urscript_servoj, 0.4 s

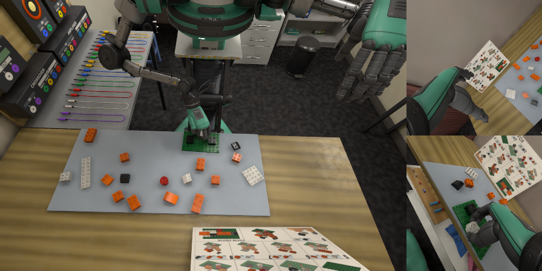R joints 19 38 -65 122 4 -65 45, 322 -15 33, 3 -1 -100, 87 49 2, 25, tips 15 27 124, 23 66 125, 6 68 125, -10 43 56, -22 42 51. L joints 80 61 -37 109 79 -99 25, 457 262 486, 0 0 -100, -97 25 0, 96, tips 15 12 123, 21 -106 124, 4 -106 125, -13 -107 122, -28 -104 102. Torso joints 345. Base. Camera 773 -18 739, -53 1 -85, -3 100 3
servoj([0.3255, 0.6642, -1.1395, 2.1323, 0.0614, -1.1304, 0.7805]) # right
rq_move(189) # right
set_thumb([0.015, 0.027, 0.124]) # right
set_index([0.023, 0.066, 0.125]) # right
set_middle([0.006, 0.068, 0.125]) # right
set_ring([-0.010, 0.043, 0.056]) # right
set_little([-0.022, 0.042, 0.051]) # right
servoj([1.4023, 1.0590, -0.6523, 1.9027, 1.3864, -1.7314, 0.4445]) # left
rq_move(0) # left
set_thumb([0.015, 0.012, 0.123]) # left
set_index([0.021, -0.106, 0.124]) # left
set_middle([0.004, -0.106, 0.125]) # left
set_ring([-0.013, -0.107, 0.122]) # left
set_little([-0.028, -0.104, 0.102]) # left
set_torso([0.345])
set_base([0.000, 0.000, 0.0000])

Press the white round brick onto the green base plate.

servoj([0.3160, 0.6622, -1.1443, 2.1033, 0.0498, -1.1044, 0.7843]) # right
rq_move(229) # right
set_thumb([0.016, 0.042, 0.120]) # right
set_index([0.022, 0.058, 0.123]) # right
set_middle([0.007, 0.061, 0.123]) # right
set_ring([-0.011, 0.042, 0.056]) # right
set_little([-0.021, 0.041, 0.051]) # right
servoj([1.4039, 1.0551, -0.6545, 1.8967, 1.3839, -1.7317, 0.4419]) # left
